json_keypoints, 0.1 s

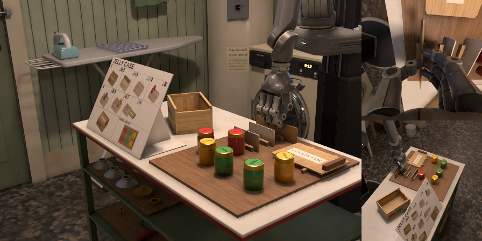R 372 278 76, 7 3 -100, 95 31 8, 0, tips 0 -12 175, 30 9 178, 0 10 177, -30 10 177. Base. Camera 1110 1615 610, -27 -91 -33, -95 29 -4
{"arm": {"points": [363.0, 275.4, 195.2, 362.1, 275.4, 74.8, 381.1, 281.5, 76.3], "thumb": [0.0, -11.6, 175.1], "index": [30.3, 9.0, 177.8], "middle": [0.0, 9.5, 177.4], "ring": [-30.3, 9.7, 177.4]}, "base": [0.0, 0.0, 0.000]}

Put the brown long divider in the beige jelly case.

{"arm": {"points": [362.9, 274.9, 197.7, 361.8, 274.9, 77.3, 381.2, 281.1, 78.8], "thumb": [0.0, 7.2, 164.9], "index": [30.3, -2.0, 172.8], "middle": [0.0, -0.5, 173.4], "ring": [-30.3, -0.3, 173.4]}, "base": [-0.2, 0.0, 0.000]}
